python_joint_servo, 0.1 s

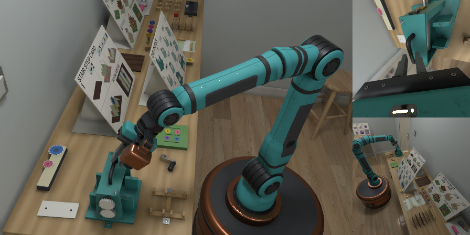R joints -8 -8 110 -6 42 -61, 697 71 994, 61 1 -80, -76 32 -57, 20. Camera 801 752 1783, -28 -69 -66, -95 30 9
arm.servo_j([-0.135, -0.148, 1.913, -0.100, 0.729, -1.068])
arm.gripper.move(0.020)

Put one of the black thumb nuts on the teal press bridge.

arm.servo_j([-0.110, -0.160, 1.893, -0.157, 0.848, -0.944])
